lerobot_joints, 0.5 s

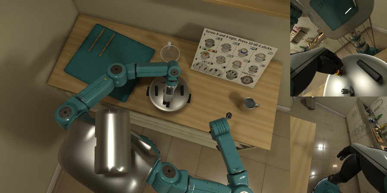R joints 56 75 -52 127 78 -115 163, 330 -382 237, 14 27 -95, -41 -86 -30, 66, tips 15 7 124, 21 88 125, 4 88 125. L joints 80 -5 -85 52 113 -93 -100, 403 -59 186, 0 0 -100, 92 40 0, 0, tips 15 -57 119, 23 -59 124, 6 -62 123. Torso joints 419. Base. Camera 60 -190 1395, 23 19 -95, 51 -86 -5
{"right_j1.pos": 56.4, "right_j2.pos": 75.5, "right_j3.pos": -52.2, "right_j4.pos": 127.4, "right_j5.pos": 78.2, "right_j6.pos": -115.4, "right_j7.pos": 162.7, "right_grip.pos": 69, "right_thumb_x.pos": 14.8, "right_thumb_y.pos": 6.5, "right_thumb_z.pos": 123.9, "right_index_x.pos": 21.3, "right_index_y.pos": 87.5, "right_index_z.pos": 125.3, "right_middle_x.pos": 3.9, "right_middle_y.pos": 87.8, "right_middle_z.pos": 125.4, "left_j1.pos": 80.1, "left_j2.pos": -4.8, "left_j3.pos": -85.3, "left_j4.pos": 52.3, "left_j5.pos": 112.8, "left_j6.pos": -93.0, "left_j7.pos": -99.8, "left_grip.pos": 0, "left_thumb_x.pos": 14.9, "left_thumb_y.pos": -57.1, "left_thumb_z.pos": 118.8, "left_index_x.pos": 23.3, "left_index_y.pos": -59.2, "left_index_z.pos": 124.0, "left_middle_x.pos": 6.3, "left_middle_y.pos": -62.2, "left_middle_z.pos": 122.7, "t1.pos": 418.9, "forward.pos": 0.0, "left.pos": 0.0, "turn_left.pos": 0.0}

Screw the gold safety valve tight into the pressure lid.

{"right_j1.pos": 56.4, "right_j2.pos": 75.4, "right_j3.pos": -52.2, "right_j4.pos": 127.4, "right_j5.pos": 78.2, "right_j6.pos": -115.4, "right_j7.pos": 162.7, "right_grip.pos": 69, "right_thumb_x.pos": 14.2, "right_thumb_y.pos": 5.9, "right_thumb_z.pos": 123.9, "right_index_x.pos": 21.3, "right_index_y.pos": 87.3, "right_index_z.pos": 125.3, "right_middle_x.pos": 3.9, "right_middle_y.pos": 87.6, "right_middle_z.pos": 125.3, "left_j1.pos": 80.1, "left_j2.pos": -4.8, "left_j3.pos": -85.3, "left_j4.pos": 52.2, "left_j5.pos": 112.8, "left_j6.pos": -93.0, "left_j7.pos": -99.8, "left_grip.pos": 0, "left_thumb_x.pos": 15.9, "left_thumb_y.pos": -49.2, "left_thumb_z.pos": 118.7, "left_index_x.pos": 23.4, "left_index_y.pos": -58.2, "left_index_z.pos": 124.1, "left_middle_x.pos": 5.1, "left_middle_y.pos": -62.2, "left_middle_z.pos": 123.7, "t1.pos": 418.9, "forward.pos": 0.0, "left.pos": 0.0, "turn_left.pos": 0.0}
